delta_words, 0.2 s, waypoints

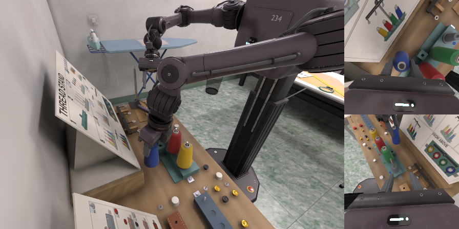R -72 342 664, 1 74 -67, -100 0 -2, 43. L -41 424 377, -18 98 10, 51 0 86, 43. Base. Camera 539, 4 60 80, 100 -7 0

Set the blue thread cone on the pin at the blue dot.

R right 0 L right 2 up 39 away 23 tipaway 0 close 5 B500500500
